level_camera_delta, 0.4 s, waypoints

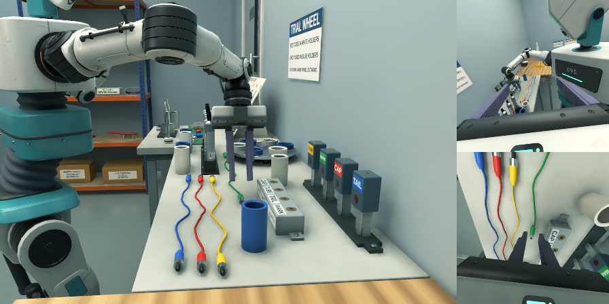R 29 248 791, 3 94 -35, 100 0 10, 30. L -318 -89 1213, 30 22 -93, -95 5 -29, 128. Camera 306, 0 23 97, 100 0 0

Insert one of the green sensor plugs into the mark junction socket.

R501542487 L500500500
